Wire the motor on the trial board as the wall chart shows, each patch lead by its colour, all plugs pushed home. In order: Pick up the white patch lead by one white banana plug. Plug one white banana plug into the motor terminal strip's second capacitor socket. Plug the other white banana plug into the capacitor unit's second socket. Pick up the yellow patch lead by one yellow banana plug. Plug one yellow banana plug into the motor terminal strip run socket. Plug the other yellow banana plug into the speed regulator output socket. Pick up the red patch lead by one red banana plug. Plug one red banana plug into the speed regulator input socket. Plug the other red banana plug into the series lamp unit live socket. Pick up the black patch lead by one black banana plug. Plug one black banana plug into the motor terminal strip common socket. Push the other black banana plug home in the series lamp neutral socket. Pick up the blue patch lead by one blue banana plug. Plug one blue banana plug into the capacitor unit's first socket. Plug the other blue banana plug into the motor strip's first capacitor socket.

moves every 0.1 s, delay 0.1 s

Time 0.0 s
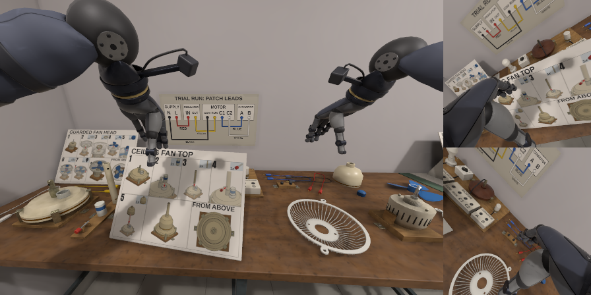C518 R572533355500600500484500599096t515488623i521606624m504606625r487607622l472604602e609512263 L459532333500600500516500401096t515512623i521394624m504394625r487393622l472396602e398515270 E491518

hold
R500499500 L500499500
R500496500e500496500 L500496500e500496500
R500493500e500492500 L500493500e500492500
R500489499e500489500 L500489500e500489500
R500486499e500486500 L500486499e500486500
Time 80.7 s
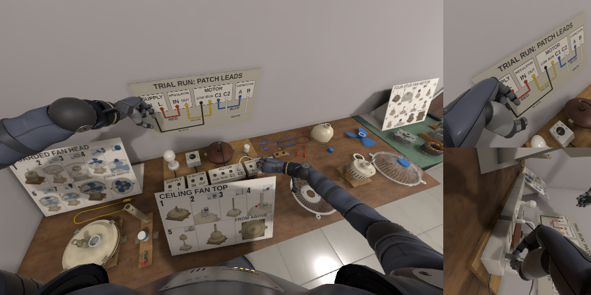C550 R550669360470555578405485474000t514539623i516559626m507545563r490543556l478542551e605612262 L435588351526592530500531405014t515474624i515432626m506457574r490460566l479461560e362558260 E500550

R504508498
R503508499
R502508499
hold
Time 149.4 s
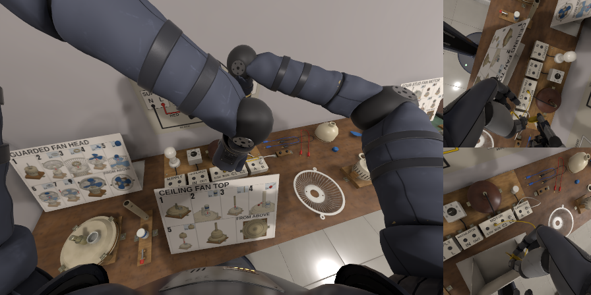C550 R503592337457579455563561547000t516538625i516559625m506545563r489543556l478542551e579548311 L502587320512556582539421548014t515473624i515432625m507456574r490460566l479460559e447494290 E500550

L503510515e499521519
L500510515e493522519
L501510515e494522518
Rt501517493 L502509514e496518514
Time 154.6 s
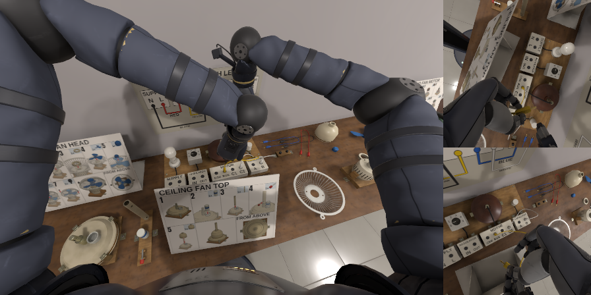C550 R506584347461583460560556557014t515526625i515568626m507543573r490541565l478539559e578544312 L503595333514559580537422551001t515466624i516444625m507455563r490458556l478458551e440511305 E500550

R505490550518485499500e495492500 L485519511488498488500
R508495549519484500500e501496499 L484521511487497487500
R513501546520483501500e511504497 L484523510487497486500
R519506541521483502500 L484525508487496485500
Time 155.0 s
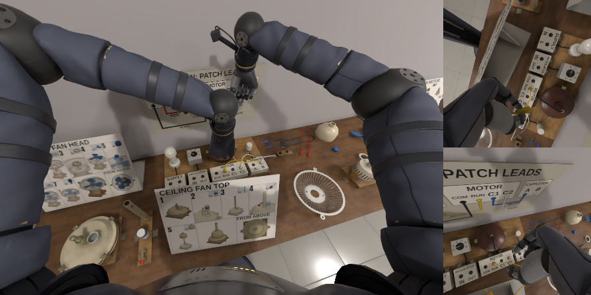C550 R509580369469592474545538581014t515526625i515568626m507543574r490540566l479539560e575541312 L497603337523569569521427565001t515466624i516444625m507455563r490458556l478458551e425521308 E500550

R527511532522483502500 L483527507486495484500
R533514522521482502500 L482530506486494483500
R541517509520483503500 L481532504485494481500
R546517496519486503500e559522467 L480534502485494480500
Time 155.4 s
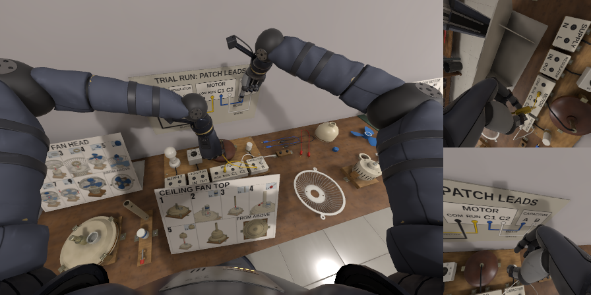C550 R519584384472596495520511597014t515526625i515568626m507543574r490540566l479539560e588547308 L490616340536575556499440580001t515466624i516444625m507455563r490458556l478458551e407537308 E500550

R547514482516489502500e557516461 L480533500486493480500
R545510471513492501500 L481531499486493481500
R542506464510495500500 L482530499487494482500
R538502461508497499500 L484530500488495482500
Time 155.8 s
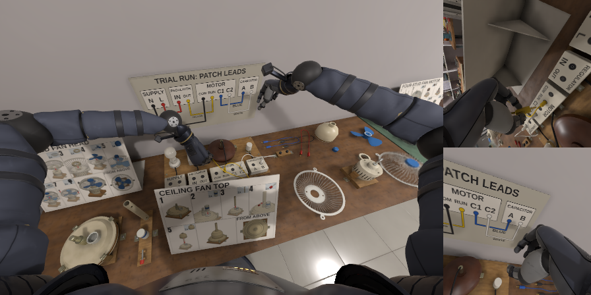C550 R539590379469594514503487599014t515526625i515568626m507543574r490540566l479539560e612555291 L482630340553573544476464590001t515466624i516444625m507455563r490458556l478458551e392558301 E500550

R533500459507499499500 L484531499488495483500
R529497458506501498500 L485531499488496484500
R524494460505501497500 L487531500489497485500
R519494465504501497500 L490531500490497487500
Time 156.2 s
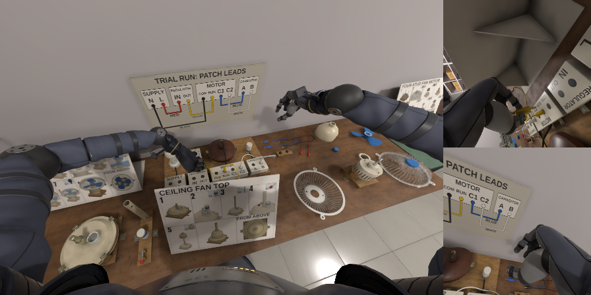C550 R554590362471592525501475597014t515526625i515568626m507543574r490540566l479539560e627557270 L476643340568565535463489592001t515466624i516444625m507455563r490458556l478458551e388575294 E500550

R512496477503501498500 L493528500493497490500
R505498488502500499500 L497522501496498494500
R501499496 L499512501
L500504500
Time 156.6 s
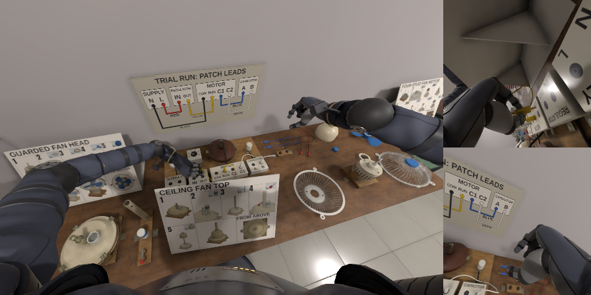C550 R560588351474592530501469595014t515526625i515568626m507543574r490540566l479539560e632556258 L473655340576557531459506591001t515466624i516444625m507455563r490458556l478458551e392587292 E500550

L500501500500500500500
hold
hold
L499502500
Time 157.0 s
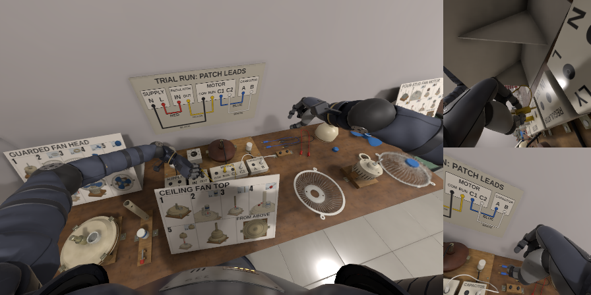C550 R560588351474592530500469595014t515526625i515568626m507543574r490540566l479539560e632556258 L473656340576557530459507591001t515466624i516444625m507455563r490458556l478458551e393588292 E500550

L499505500499500501500
L500507500
L500507500
L500506500
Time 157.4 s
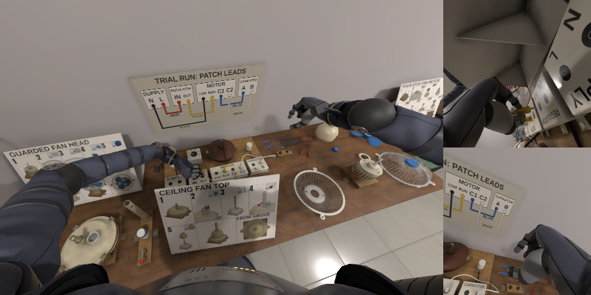C550 R560588351474592530500469595014t515526625i515568626m507543574r490540566l479539560e632556258 L473658340576558530459507591001t515466624i516444625m507455563r490458556l478458551e394589292 E500550

L500504500
L500504499
L500505499
hold
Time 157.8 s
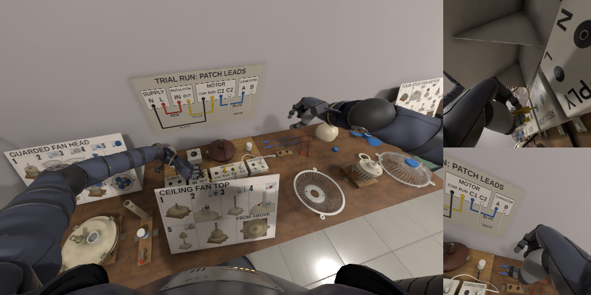C550 R560588351474592530500469595014t515526625i515568626m507543574r490540566l479539560e632556258 L473659340576558530459507591001t514466624i516444626m507455563r490458556l478458551e394590293 E500550

hold
L499501500
R500500501 L499498500
L499497501
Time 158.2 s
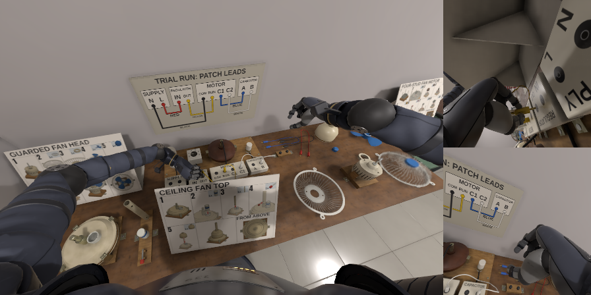C550 R560588351474592530500469595014t515526625i515568626m507543574r490540566l479539560e632556258 L473659340576558530459507591001t514465624i516444626m507455563r490458556l478458551e394590293 E500550

L500496501
hold
hold
hold
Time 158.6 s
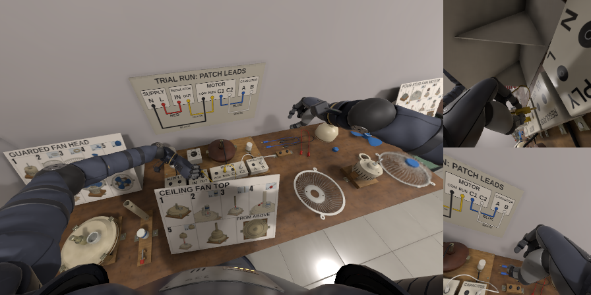C550 R560588351474592530500469595014t515526625i515568626m507543574r490540566l479539560e632556258 L473658340576558530459507591001t515466624i516444626m507455563r490458556l478458551e394589292 E500550

hold
L500501500499501503500
L500502500498501505500
L501503500498500504500
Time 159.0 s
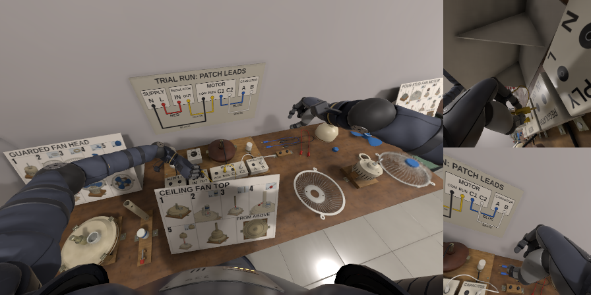C550 R560588351474592530500469595014t515526625i515568626m507543574r490540566l479539560e632556258 L473659340574560529459507591001t515466624i516444626m507455563r490458556l478458551e394589293 E500550

L501504500
L500504500
hold
L500502500t504483494r500499500
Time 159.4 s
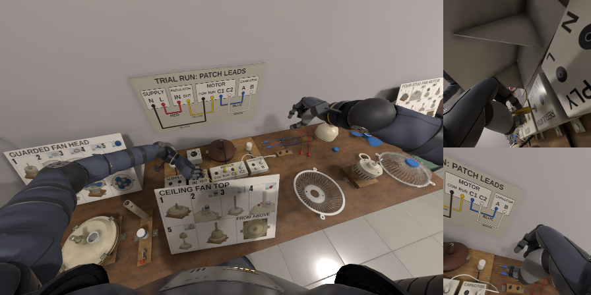C550 R560588351474592530500469595014t515526625i515568626m507543574r490540566l479539560e632556258 L473660340573563528459507591001t514466624i516444626m507455563r490458556l478458551e395589294 E500550

hold
hold
hold
L499504500t505474489i505526487m500500501
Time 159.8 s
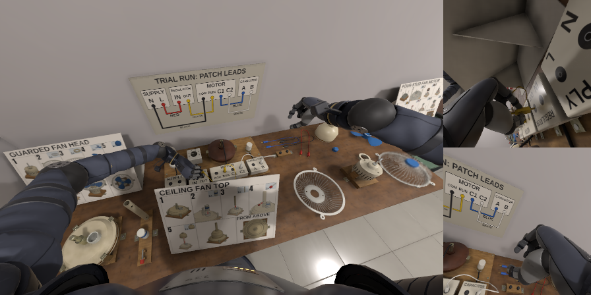C550 R560588351474592530500469595014t515526625i515568626m507543574r490540566l479539560e632556258 L473660340573563528459507591001t514465624i516444626m507455563r490457556l478458551e395589294 E500550

R500500500 L498507501t507464481i508536478
L498509502t507463481i508537478
L498509503
L500507503499500500500i508538477m500500499
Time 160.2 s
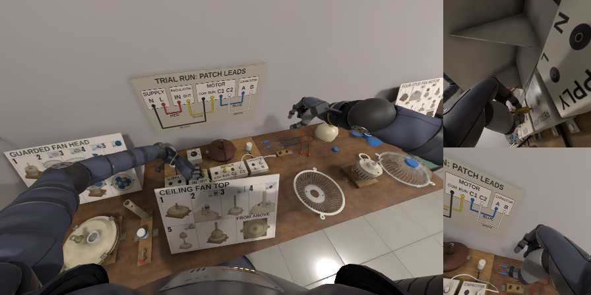C550 R560588351474592530500469595014t515526625i515568626m507543574r490540566l479539560e632556258 L473662341573562528459507591000t514464623i516443626m507455563r490457556l478458551e396590294 E500550

L501508503
L500508503
L499508502499500500500
L498508501
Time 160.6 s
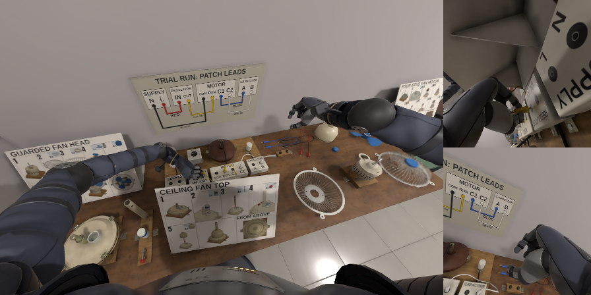C550 R560587351474592530500469595014t515526625i515568626m507543574r490540566l479539560e632556258 L473662341574562527460509591000t513463623i516443626m507455563r490457556l478458551e397591295 E500550

L497508501499499501500
L496507502499499501500t509466482
L497507504499500500500
L499507505499500500500
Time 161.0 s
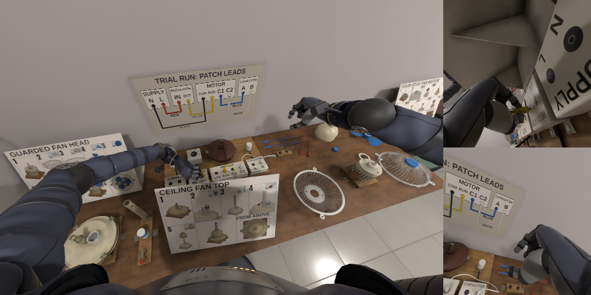C550 R560588351474592530500469595014t515526625i515568626m507543574r490540566l479539560e632556258 L472662341574562526459511591000t514463623i516442626m507455563r490457556l478458551e397591295 E500550

L500507505
L501508504499499501500
L502508502498499500500t508469483i509540476
L503507500
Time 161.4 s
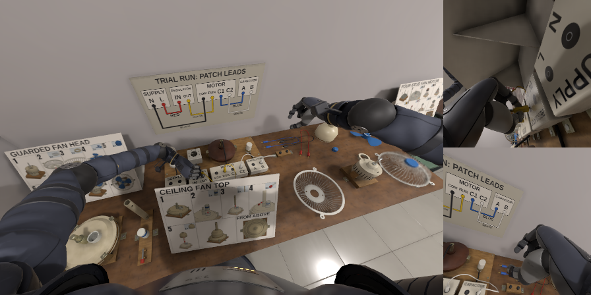C550 R560587351474592530500469595014t515526625i515568626m507543574r490540566l479539560e632556258 L472663342575561525460513591000t514461622i515441626m507455563r490457556l478458551e399592296 E500550

L503508499499500501500
L501508498
L500507497t506468483i509541476
L499508498
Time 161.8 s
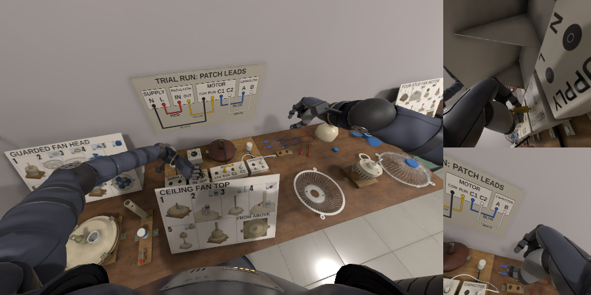C550 R560587351474592530500469595014t515526625i515568626m507543574r490540566l479539560e632556258 L472663341575561525459513590000t513461622i516441626m507455563r490457556l478458551e399592295 E500550

L498508500
L498507501
L500507502
L501508502
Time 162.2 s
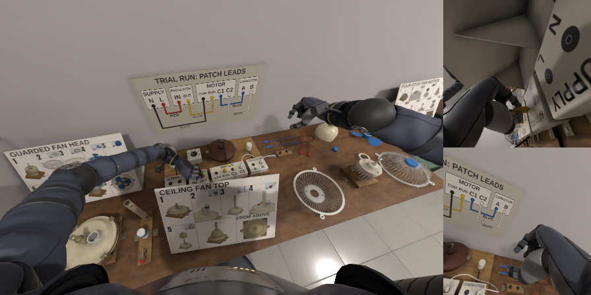C550 R560587351474592530500469595014t515526625i515568626m507543574r490540566l479539560e632556258 L472663341575561524460514590000t512461622i516441626m507455563r490457556l478458551e399592295 E500550

hold
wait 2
L499508501
L498508500
L498508501
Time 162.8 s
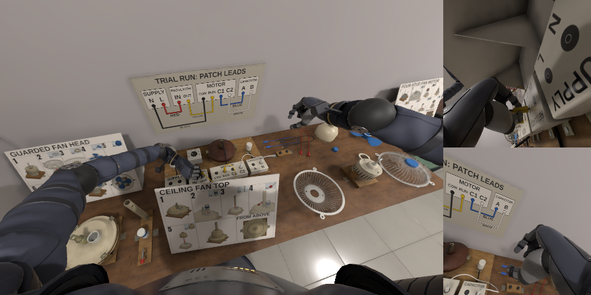C550 R560587351474592530500469595014t515526625i515568626m507543574r490540566l479539560e632556258 L472663341575561524460514590000t512461622i516441626m507455563r490457556l478458551e399592296 E500550

L498508503
L499506504499500500500
L500506504
L502506503
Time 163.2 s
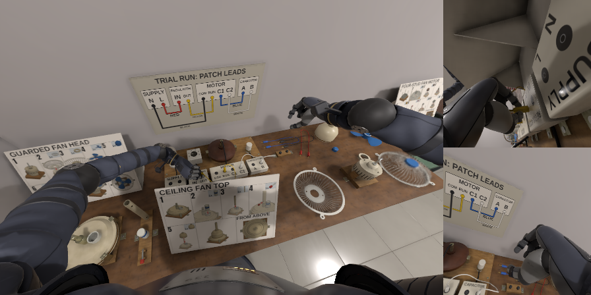C550 R560587351474592530500469595014t515526625i515568626m507543574r490540566l479539560e632556258 L472664341576561523460515590000t513460622i515440626m507455563r490457556l478458551e400593296 E500550

L503507502
L504507500t508469483i509542475
L504507498
L502508498
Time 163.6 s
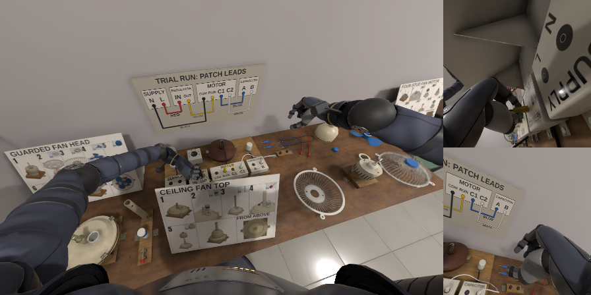C550 R560587351474592530500469595014t515526625i515568626m507543574r490540566l479539560e632556258 L472664341575561524460515590000t513461622i515441626m507455563r490457556l478458551e401593296 E500550

L501508497499500501500
L500508498
L498508499
L499508500499500500500
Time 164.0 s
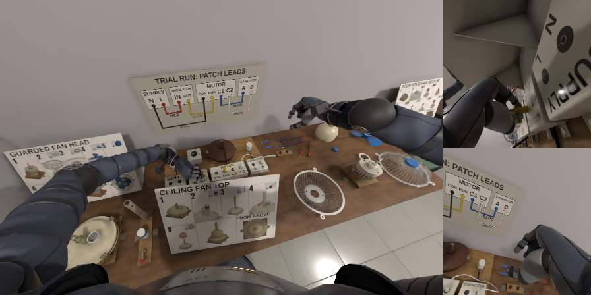C550 R560588351474592530500469595014t515526625i515568626m507543574r490540566l479539560e632556258 L472664341575561523460515590000t512461622i516441626m507455563r490457556l478458551e400593295 E500550

L501508501
hold
hold
L501508501
hold
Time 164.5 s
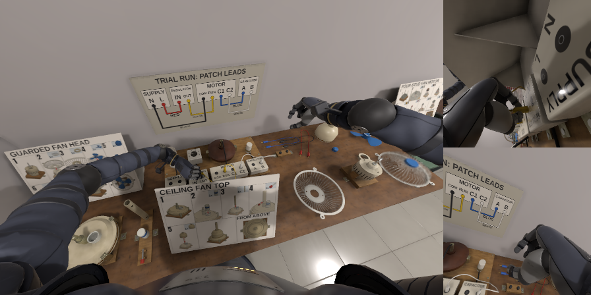C550 R560587351474592530500469595014t515526625i515568626m507543574r490540566l479539560e632556258 L472664341576561523460517590000t512460622i515441626m507455563r490457556l478458551e401594296 E500550

Lt510469483
hold
hold
L500501501500500500500
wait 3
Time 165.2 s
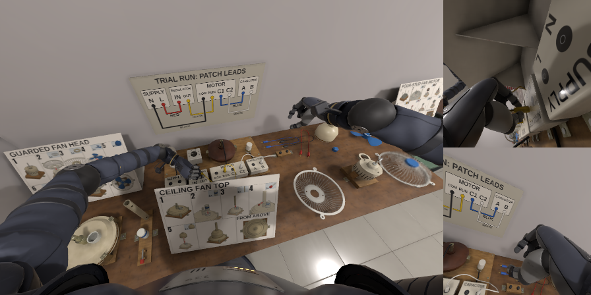C550 R560588351474592530500469595014t515526625i515568626m507543574r490540566l479539560e632556258 L472664341576560523460517590000t514461622i516441626m507455563r490457556l478458551e400593295 E500550

hold
L500500500500500500500
hold
hold
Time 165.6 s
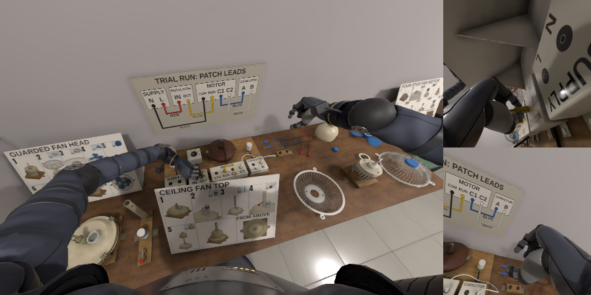C550 R560587351474592530500469595014t515526625i515568626m507543574r490540566l479539560e632556258 L472663341576560523460517590000t514461622i516441626m507455563r490457556l478458551e400593295 E500550

hold
L500500500
hold
hold
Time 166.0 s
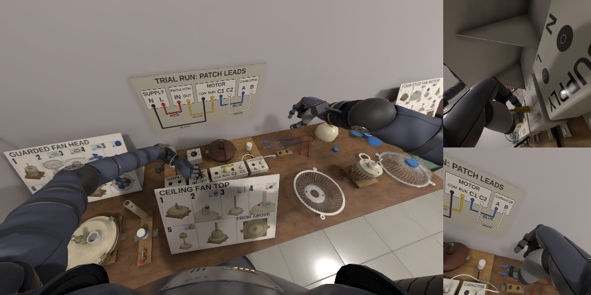C550 R560588351474592530500469595014t515526625i515568626m507543574r490540566l479539560e632556258 L472663341576560523460517590000t514461622i516441626m507455563r490457556l478458551e400593295 E500550

hold
Lt506472486i508538479
Lt503486495i503519493
Lt500501500i500499500
L500500500t500501500i500498500
Lt501502500i500497500
Lt501503500i500497500
Lt500510500i499492499m500500502r500501502l500501501
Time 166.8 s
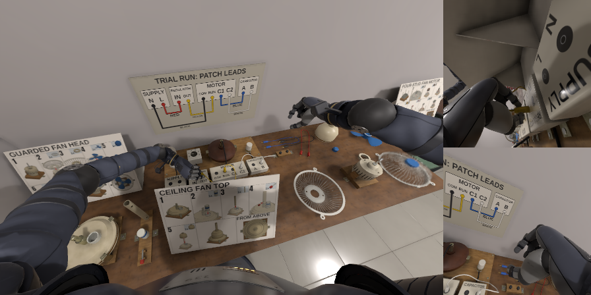C550 R560588351474592530500469595014t515526625i515568626m507543574r490540566l479539560e632556257 L472663341576560523460517590002t514464623i516438626m507455562r490457556l478458551e400593295 E500550

Lt500510501i499494499m500501507r500500504l501502505
Lt500507501i499497499m500501505r500501504l500501503
Lm499500506r500503504l501502504
Lm499500502r500503504l501502503
